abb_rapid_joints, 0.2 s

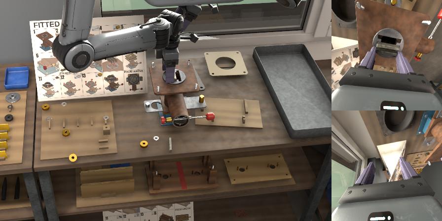R joints 22 26 -42 84 -66 -28 18, 412 -59 1027, 1 50 -86, -100 1 0, 70. L joints -10 18 -64 109 25 -87 130, 169 16 996, 0 -1 -100, -100 0 0, 57. Torso joints 735. Base. Camera -1114 289 2075, 71 -15 -69, -17 -98 4
T_ROB_R: MoveAbsJ [22.2,25.6,-42.5,84.5,-66.4,-28.4,17.5], vmax, fine, tool0;
T_ROB_R: g_MoveTo 69.7;
T_ROB_L: MoveAbsJ [-10.0,18.2,-64.5,108.5,25.5,-87.4,130.2], vmax, fine, tool0;
T_ROB_L: g_MoveTo 57.0;
Set_torso [735.2];
Set_base [0.0,0.0,0.0];

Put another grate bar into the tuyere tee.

T_ROB_L: MoveAbsJ [-10.0,18.2,-64.6,108.6,25.5,-87.4,130.2], vmax, fine, tool0;
T_ROB_L: g_MoveTo 72.0;
Set_base [-0.2,-0.1,0.0];
